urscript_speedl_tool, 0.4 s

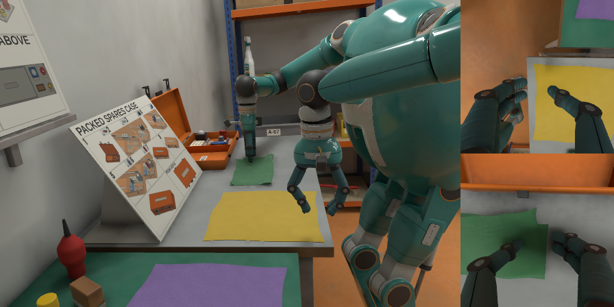R 36 383 1183, -1 100 -2, 6 2 100, 47, tips 0 -33 146, 12 31 146, -12 32 146. L 150 334 660, 1 100 0, -98 1 18, 32, tips 0 25 145, 12 -24 146, -12 -24 146. Base. Camera 400, -3 30 95, 100 9 0

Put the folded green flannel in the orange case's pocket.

speedl(in_tool([0.001, -0.021, -0.001, 0.00, 0.00, 0.00]), a=5) # right
rq_move(178) # right
set_thumb([0.000, 0.012, 0.000]) # right
set_index([0.000, -0.015, 0.000]) # right
set_middle([0.000, -0.012, -0.001]) # right
speedl(in_tool([0.000, 0.000, 0.000, 0.00, 0.00, 0.00]), a=5) # left
rq_move(190) # left
set_thumb([0.000, 0.000, 0.000]) # left
set_index([0.000, 0.000, 0.000]) # left
set_middle([0.000, 0.000, 0.000]) # left
set_base([0.000, 0.000, 0.000])
